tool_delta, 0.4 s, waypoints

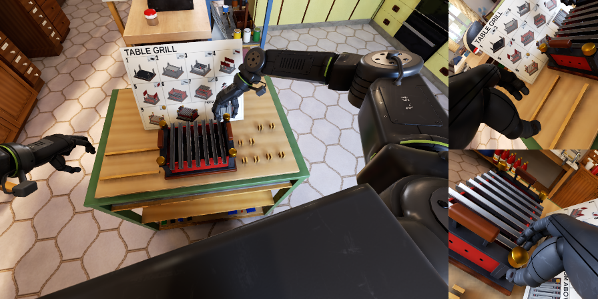R 8 493 428, 0 98 -19, -99 -2 -13, 36, tips 12 15 105, 20 64 105, 6 63 105, -8 34 55, -18 33 49. L -362 414 214, 3 99 10, -30 10 -95, 40, tips 13 -13 104, 20 -66 105, 5 -66 105, -9 -34 55, -18 -32 50. Base. Head -18 59. Camera 628, 0 86 51, 100 0 0

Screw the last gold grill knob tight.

R492499499497479499501t500500500i500501501m500500500r500500500l501500501 L500500500500500500501t500500500i500500500m500499500l500500500 B500500500
